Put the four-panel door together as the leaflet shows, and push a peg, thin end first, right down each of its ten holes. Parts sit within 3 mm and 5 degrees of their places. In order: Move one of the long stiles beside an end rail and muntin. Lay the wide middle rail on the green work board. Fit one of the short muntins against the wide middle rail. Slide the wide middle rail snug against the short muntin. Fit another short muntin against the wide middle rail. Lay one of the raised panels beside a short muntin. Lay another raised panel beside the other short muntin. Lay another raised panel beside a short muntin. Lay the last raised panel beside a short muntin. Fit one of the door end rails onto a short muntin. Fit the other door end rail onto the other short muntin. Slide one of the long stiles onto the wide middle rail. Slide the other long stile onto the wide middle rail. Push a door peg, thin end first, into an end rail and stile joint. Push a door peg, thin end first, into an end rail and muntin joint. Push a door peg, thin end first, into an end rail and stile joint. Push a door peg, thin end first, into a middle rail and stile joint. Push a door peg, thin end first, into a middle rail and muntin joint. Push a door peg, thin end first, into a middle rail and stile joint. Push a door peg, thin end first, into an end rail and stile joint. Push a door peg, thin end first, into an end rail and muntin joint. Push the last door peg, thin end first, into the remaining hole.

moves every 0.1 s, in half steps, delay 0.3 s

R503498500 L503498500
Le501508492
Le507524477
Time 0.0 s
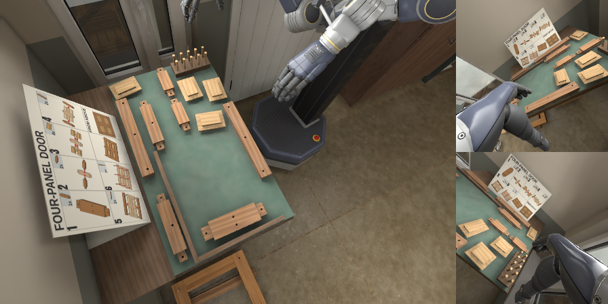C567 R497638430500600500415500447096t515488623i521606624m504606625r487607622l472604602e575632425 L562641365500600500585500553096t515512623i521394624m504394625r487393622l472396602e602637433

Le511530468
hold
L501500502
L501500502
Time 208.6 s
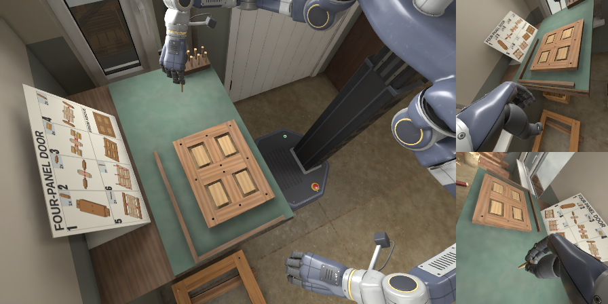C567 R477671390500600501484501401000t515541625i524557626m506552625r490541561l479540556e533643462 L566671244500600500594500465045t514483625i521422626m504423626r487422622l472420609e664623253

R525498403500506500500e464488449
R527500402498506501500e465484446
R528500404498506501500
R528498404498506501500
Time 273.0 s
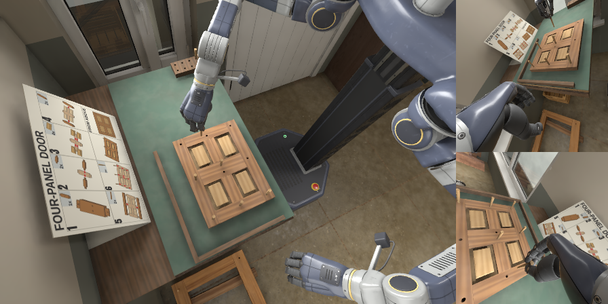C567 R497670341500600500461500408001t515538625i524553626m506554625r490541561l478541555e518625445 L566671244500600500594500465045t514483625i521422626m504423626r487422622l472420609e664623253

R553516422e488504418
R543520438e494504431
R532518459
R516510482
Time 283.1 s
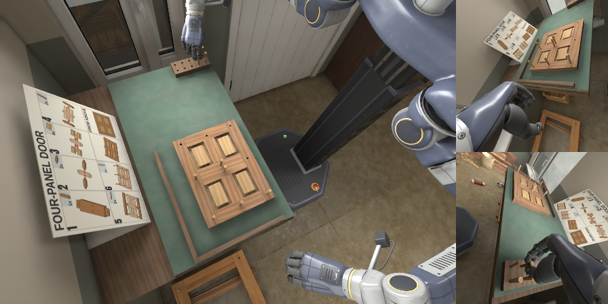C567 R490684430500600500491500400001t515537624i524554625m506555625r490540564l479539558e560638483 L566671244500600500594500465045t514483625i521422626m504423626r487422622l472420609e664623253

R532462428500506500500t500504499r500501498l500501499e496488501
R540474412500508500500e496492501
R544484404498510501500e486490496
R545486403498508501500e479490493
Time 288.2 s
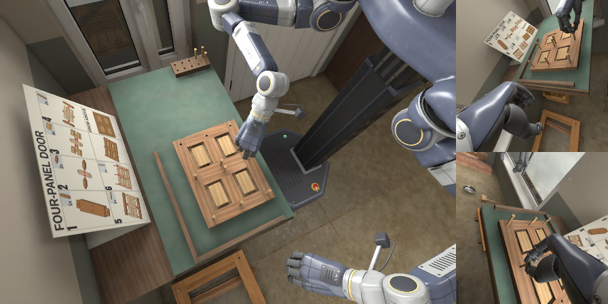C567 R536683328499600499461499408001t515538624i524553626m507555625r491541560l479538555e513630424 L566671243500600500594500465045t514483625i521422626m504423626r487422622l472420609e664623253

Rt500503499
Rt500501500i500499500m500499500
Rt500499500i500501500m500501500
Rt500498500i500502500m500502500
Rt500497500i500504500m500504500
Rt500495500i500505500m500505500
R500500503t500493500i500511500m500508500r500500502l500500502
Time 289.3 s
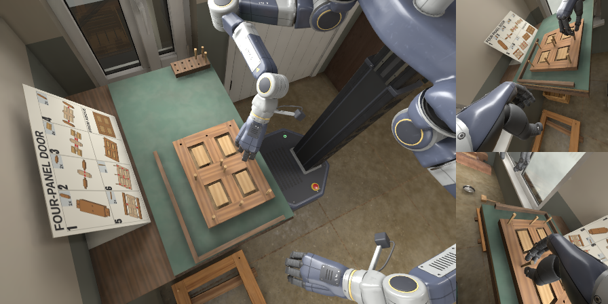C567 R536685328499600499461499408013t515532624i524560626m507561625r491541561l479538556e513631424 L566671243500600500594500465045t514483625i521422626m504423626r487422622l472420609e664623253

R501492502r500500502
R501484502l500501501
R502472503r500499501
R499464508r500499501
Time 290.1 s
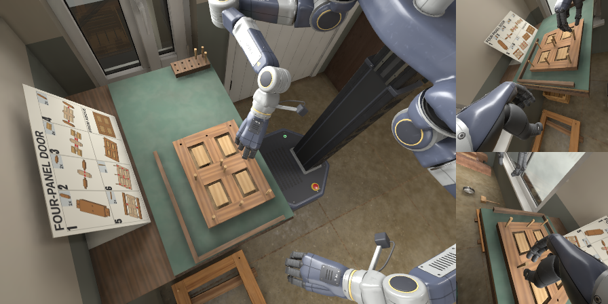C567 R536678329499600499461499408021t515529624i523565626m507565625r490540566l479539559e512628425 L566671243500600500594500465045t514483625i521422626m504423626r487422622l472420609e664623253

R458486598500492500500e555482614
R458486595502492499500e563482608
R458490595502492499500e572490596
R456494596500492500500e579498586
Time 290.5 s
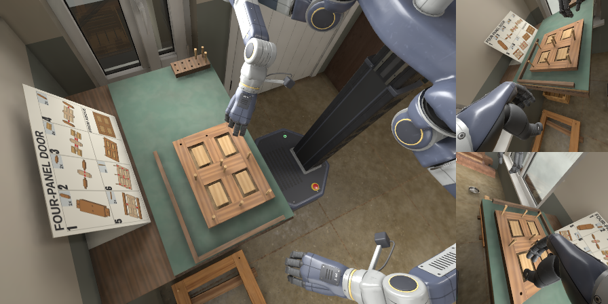C567 R527674348499600498466498406021t515529624i523565626m507565625r490540566l479539559e518623448 L566671244500600500594500465045t514483625i521422626m504423626r487422622l472420609e664623253

R456498596500492500500e579504573
R456500596500492500500
R456500596502492499500
R458500598503492500500
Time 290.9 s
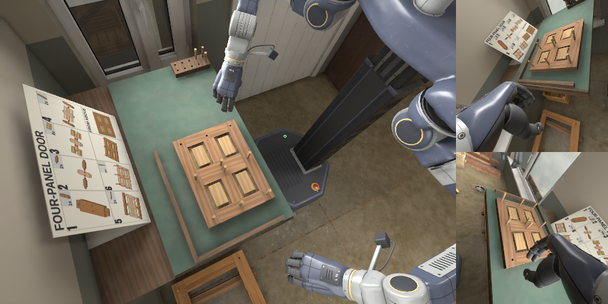C567 R518672369499600499472499404021t515529624i523565626m507565625r490540566l479539559e535621470 L566671244500600500594500465045t514483625i521422626m504423626r487422622l472420609e664623253

R459500596503492500500e555516528
R456500596500492500500e542508518
R456504596500490500500e534510514
R458506595503490500500e521512507
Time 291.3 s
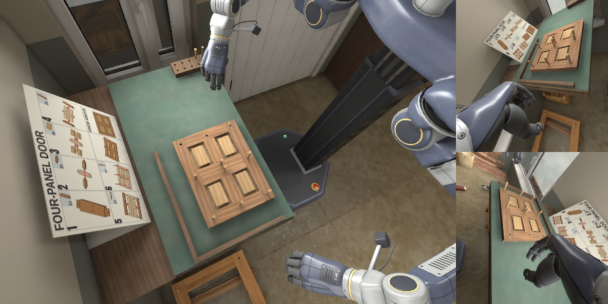C567 R508672391500600499477499403021t515529624i523565626m507565625r490540566l479539559e551625482 L566671244500600500594500465045t514483625i521422626m504423626r487422622l472420609e664623253

R458508595503492500500e512510503
R458510595502492499500e507504502
R458510595500492500500e499506498
R460510591501492502500e492504496
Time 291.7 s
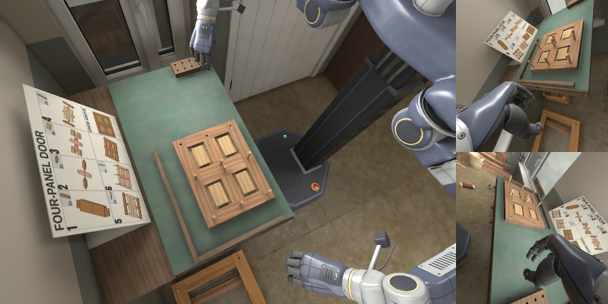C567 R498673412500600499484499401021t515529624i523565626m507565625r490540566l479539559e560628485 L566671244500600500594500465045t514483625i521422626m504423626r487422622l472420609e664623253

R469520571503494500500e485502494
R481526546503496500500
R492528522
R498526507
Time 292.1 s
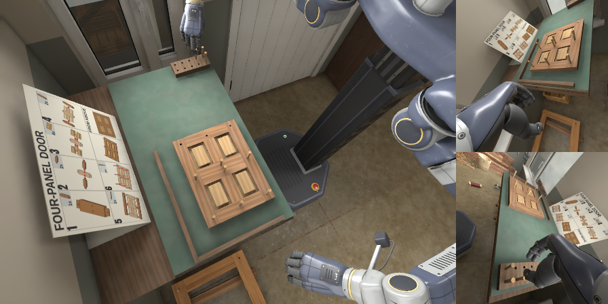C567 R489675432500600499489499401021t515529624i523565626m507565625r490540566l479539559e560630485 L566671244500600500594500465045t514483625i521422626m504423626r487422622l472420609e664623253

R501524502
R502520499
R502512499
R501504502
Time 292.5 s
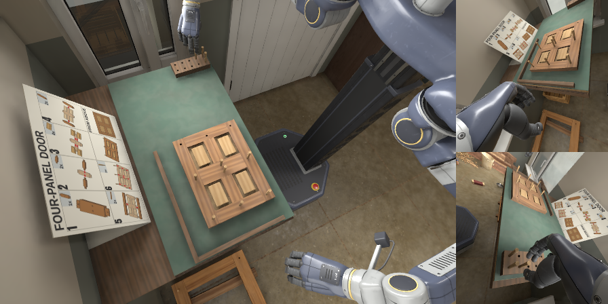C567 R487681437500600500491500400021t515529624i523565626m507565625r490540566l479539559e559632484 L566671244500600500594500465045t514483625i521422626m504423626r487422622l472420609e664623253

R501500502
hold
hold
hold
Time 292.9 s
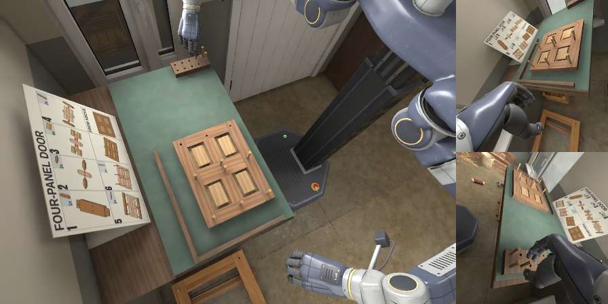C567 R487684437500600500490500400021t515529624i523565626m507565625r490540566l479539559e559634483 L566671244500600500594500465045t514483625i521422626m504423626r487422622l472420609e664623253

hold
hold
R504500499
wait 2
R500498500
Rt500504500i500494500m500496500
Rt500505500i500493500m500495500
Rt500505500i500493499m500495500
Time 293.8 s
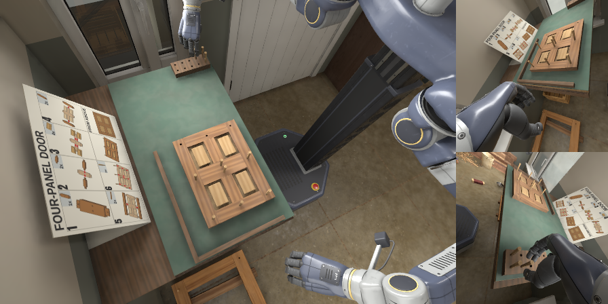C567 R487684436500600500490500400021t515529624i523565626m507565625r490540566l479539559e559634483 L566671244500600500594500465045t514483625i521422626m504423626r487422622l472420609e664623253

Rt500505500i500493499m500495500
Rt500505500i500494500m500495500
Rt500505500i500495500m500494500
Rt500505500i500496500m500494500
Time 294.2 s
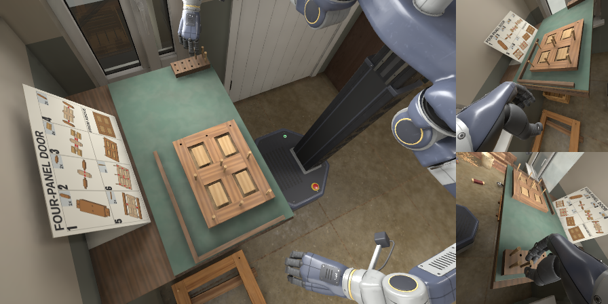C567 R487684436500600500490500400010t515534624i523557625m507560625r490540566l479539559e559634483 L566671244500600500594500465045t514483625i521422626m504423626r487422622l472420609e664623253

Rt500503499i500498499m500498499
R503496500t501505498i499498499r500501498l500500498
R503474500m499499498r500500497e498482504
R502452496r500500497l501500497e494468505
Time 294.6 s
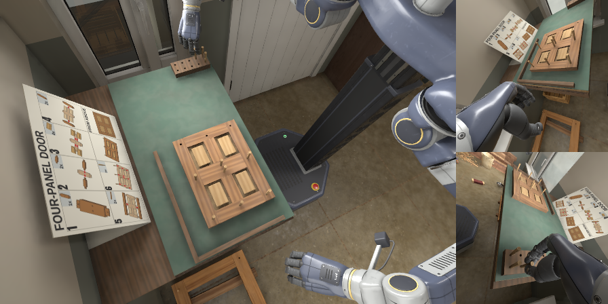C567 R487684436500600500490500400002t515537625i524552626m507555627r490540566l479539559e559634483 L566671244500600500594500465045t514483625i521422626m504423626r487422622l472420609e664623253

R499448470500502500500i500498499r500500497
R494456438500506500500
R493468414500508500500t500503499r500501498l500501499
R491478399500510500500e462486484
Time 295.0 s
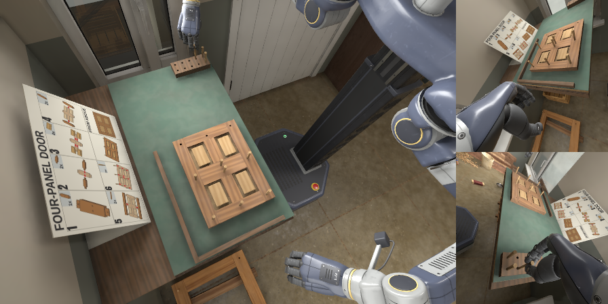C567 R487679436500600500491500400001t515538624i523552626m506556625r490540563l479539557e559630484 L566671244500600500594500465045t514483625i521422626m504423626r487422622l472420609e664623253

R491484395500510500500e455484479
R492486394498510501500e450486473
R492492394498510501500e445484467
R491498395498510501500e444486462
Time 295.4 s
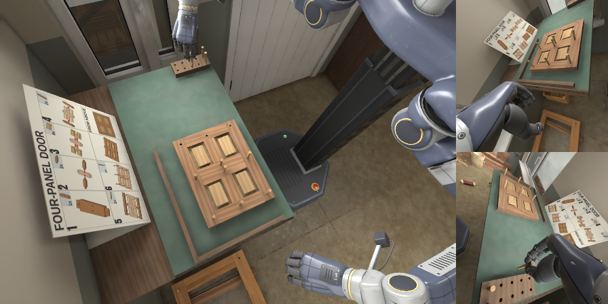C567 R485671418500600501485501401001t515538624i524552625m506556625r490541561l479540555e552627482 L566671244500600500594500465045t514483625i521422626m504423626r487422622l472420609e664623253

R491498395500510500500e440486453
R492498394500510500500e439486446
R491500395498510501500e441482442
R491502395498510501500
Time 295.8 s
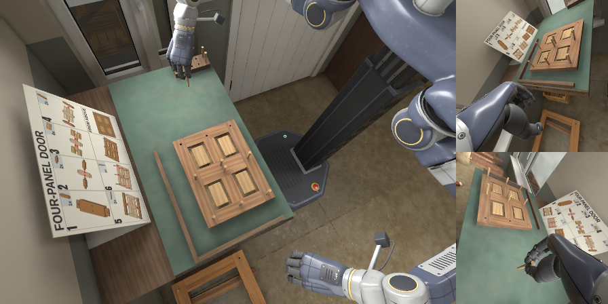C567 R482670394500600500477500403001t515538624i524552625m506556625r490541561l479540555e540623474 L566671244500600500594500465045t514483625i521422626m504423626r487422622l472420609e664623253

R491504395498510501500
R491508395500510503500
R490512398500510503500e455488418
R490512401498510501500e463488415
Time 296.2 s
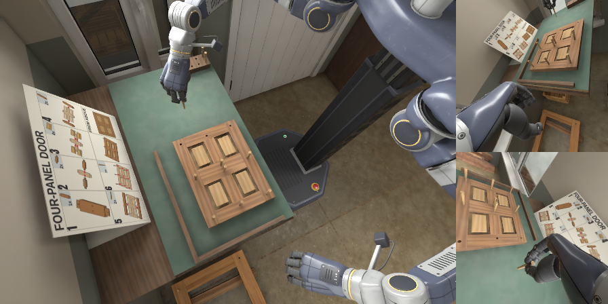C567 R480670367501600500469501405001t515538624i524552625m506556625r490541561l479540555e526619461 L566671244500600500594500465045t514483625i521422626m504423626r487422622l472420609e664624253

R492514419498508501500e470494424
R495518443500506500500e483506447
R497510474e491508469
R501502494
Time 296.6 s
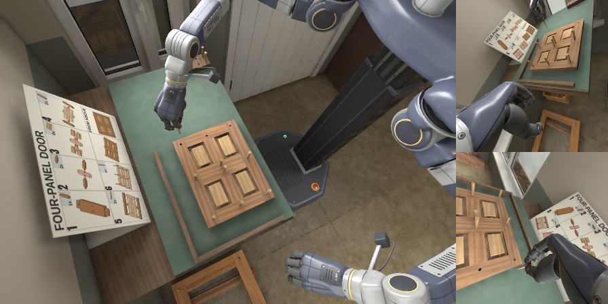C567 R477673344500600500462500407001t515538624i524552625m506556625r490541561l479540555e516617443 L566671244500600500594500465045t514483625i521422626m504423626r487422622l472420609e664623253

hold
R501498504498500501500t499503499m500497499
Rl501499500
hold
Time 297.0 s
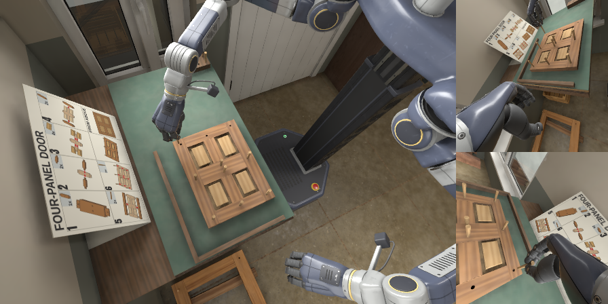C567 R477675338501600500460501408001t515538624i524552625m506556625r490541561l479540555e513617435 L566671244500600500594500465045t514483625i521422626m504423626r487422622l472420609e664623253

Rm500498499
hold
Rl501499500
hold
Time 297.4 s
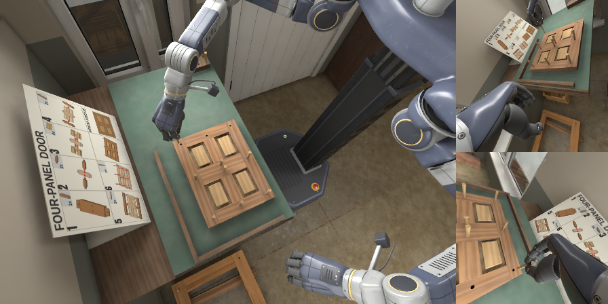C567 R476675338500600500460500408001t514538624i524552625m506556625r490541561l479540555e514618436 L566671244500600500594500465045t514483625i521422626m504423626r487422622l472420609e664623253

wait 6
R501500504
hold
hold
hold
R507506502
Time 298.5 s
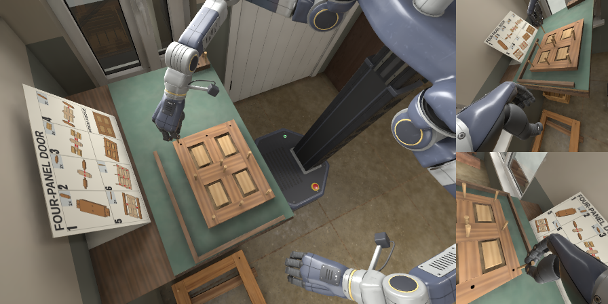C567 R476675339500600500460500408001t514538624i524552625m506556625r490541561l480539555e514618436 L566671244500600500594500465045t514483625i521422626m504423626r487422622l472420609e664623253

R511512504
R509512505
R504510505
R500512503
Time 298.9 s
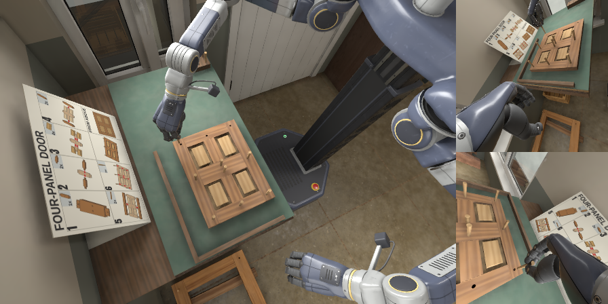C567 R477676339500600500460500408001t514538624i524552625m506556625r490541561l480539555e514618436 L566671244500600500594500465045t514483625i521422626m504423626r487422622l472420609e664623253

R501516502
R504522502500500503500
R505526503499500506500
R505524503499500506500e500502500
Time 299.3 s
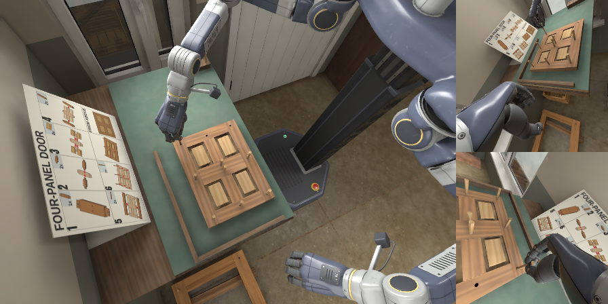C567 R478679339500600500460500408001t514538624i524552625m506556625r490541561l480539555e514620437 L566671244500600500594500465045t514483625i521422626m504423626r487422622l472420609e664623253

R504516502e500500500
R501506502
hold
hold
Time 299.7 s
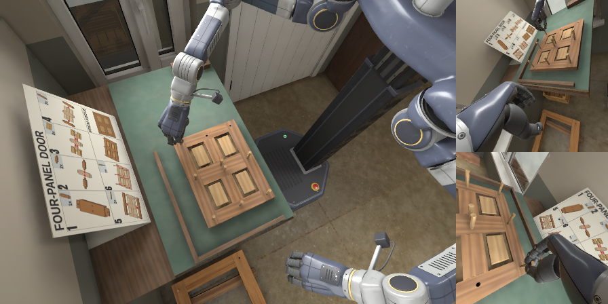C567 R478684339497600500460499408001t514538624i524552625m506556625r490541561l480539555e514621437 L566671244500600500594500465045t514483625i521422626m504423626r487422622l472420609e664623253

Rt500502499
Rt500501500i500499500m500499500
Rt500499500i500501500m500501500
Rt500498500i500503500m500503500
Rt500497500i500504500m500504500
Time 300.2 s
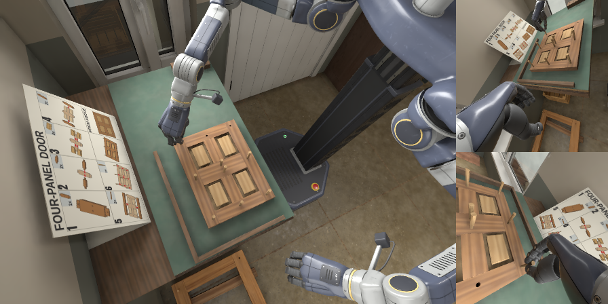C567 R478685339497600500460498408001t514538624i524551625m506555625r490541561l480539555e514621437 L566671244500600500594500465045t514483625i521422626m504423626r487422622l472420609e664623253

R501500502t500495500i500505500m500505500
Rt500493500i500511500m500507500r500500502l500500502
Rt501495500m500505500
Rt501497500r500500503
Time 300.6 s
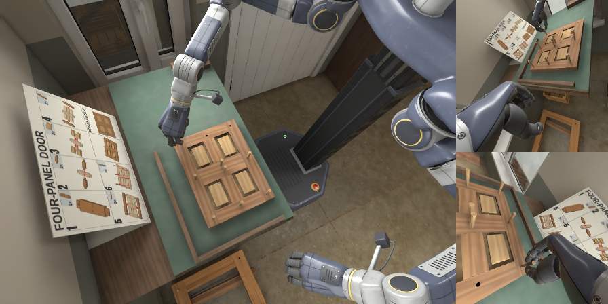C567 R478685339497600500461499408006t514535624i524554625m506559625r490541561l480539555e514621437 L566671244500600500594500465045t514483625i521422626m504423626r487422622l472420609e664623253

Rl500500502
Rr500500502
R501492502r500500502
R501482502l500501501
R502468503r500499501
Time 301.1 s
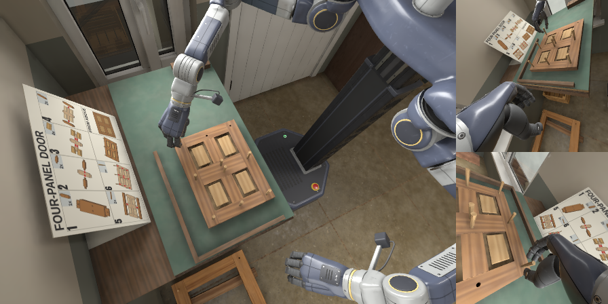C567 R478685339497600500460499408020t515530624i524565625m506565625r490541564l479538558e514622437 L566671244500600500594500465045t514483625i521422626m504423626r487422622l472420609e664623253

R502460509
R507462538500498500500
R514466568499494498500e522490559
R519476592499492498500e534494578
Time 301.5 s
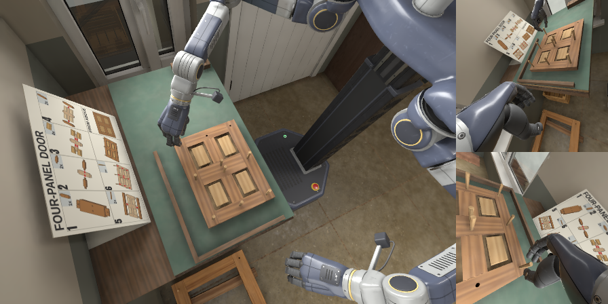C567 R478681339497600500461498408020t515529624i524565625m506565625r490541566l479539559e514620437 L566671244500600500594500465045t514483625i521422626m504423626r487422622l472420609e664623253

R521482601500490500500e542500582
R521486603502490499500e550508583
R521488603500490497500e554514574
R521492603500488497500e560514572
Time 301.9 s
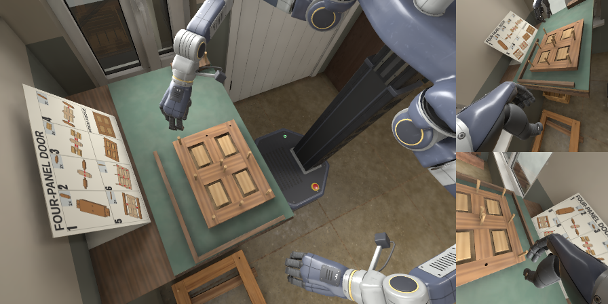C567 R481674352497600499464498407020t515529624i524565625m506565625r490540566l479539559e519617450 L566671243500600500594500465045t514483625i521422626m504423626r487422622l472420609e664622253

R522498605502488499500
R522500605502490499500
R521500603500490497500e564516549
R521500603500490497500
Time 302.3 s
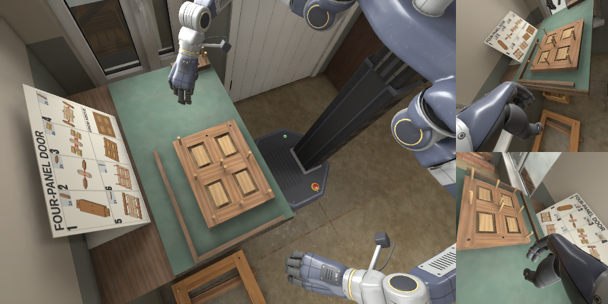C567 R485672375498600499471498404020t515529624i524565625m506565625r490540566l479539559e532619468 L566671244500600500594500465045t514483625i521422626m504423626r487422622l472420609e664623253

R521502603502490499500
R521508603502490499500e563514531
R521510603500490497500e558510525
R521512603500490497500e553512519
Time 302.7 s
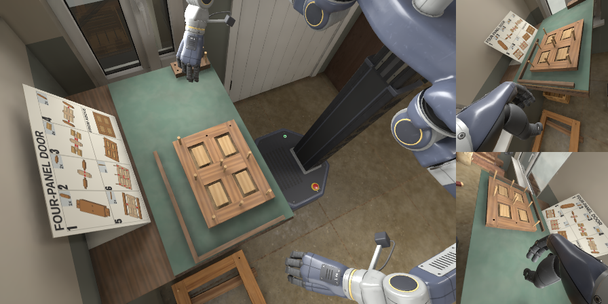C567 R490672395498600499478499402020t515529624i524565625m506565625r490540566l479539559e548624480 L566670244500600500594500465045t514483625i521422626m504423626r487422622l472420609e664623253

R520514599502490499500e547514514
R515522577502492499500e536510510
R511530550502496499500
R506530523502498499500
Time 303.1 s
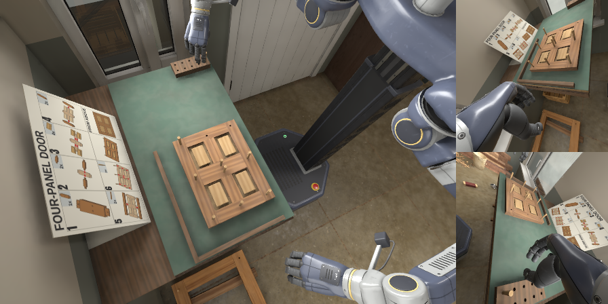C567 R495674421499600499486499401020t515529624i524565625m506565625r490540566l479539559e562627486 L566671244500600500594500465045t514483625i521422626m504423626r487422622l472420609e664623253

R502526506
R501524502
R501522502
R501512502
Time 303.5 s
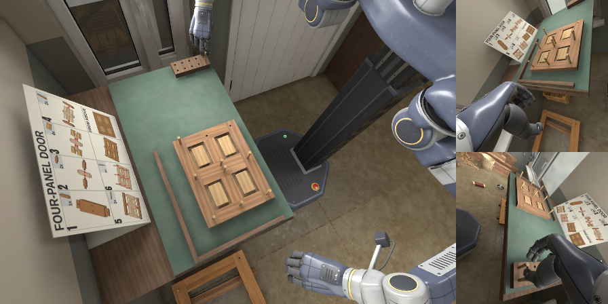C567 R497680433500600499491499400020t515529624i524565625m506565625r490540566l479539559e568630487 L566671244500600500594500465045t514483625i521422626m504423626r487422622l472420609e664623253

hold
hold
R502500499
hold
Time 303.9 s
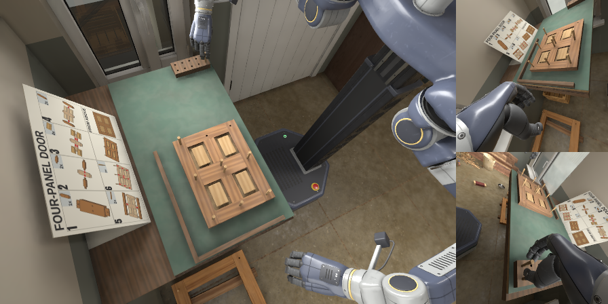C567 R497684433500600500491500400020t515529624i524565625m506565625r490540566l479539559e568633486 L566671244500600500594500465045t514483625i521422626m504423626r487422622l472420609e664623253

R502500499
R503500498
hold
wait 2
Rt500504500i500497500m500495500
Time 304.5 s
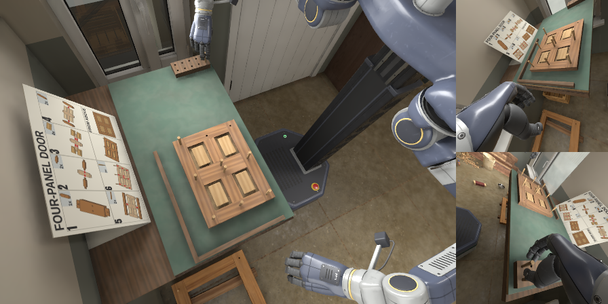C567 R497684433500600500491500400020t515529624i524565625m506565625r490540566l479539559e568633486 L566671244500600500594500465045t514483625i521422626m504423626r487422622l472420609e664623253

hold
Rt500504500i500496500m500495500
Rt500504500i500496500m500495500
Ri500496500m500495500
Rt500503500i500496500m500495500
Rt500504500i500496500m500495499
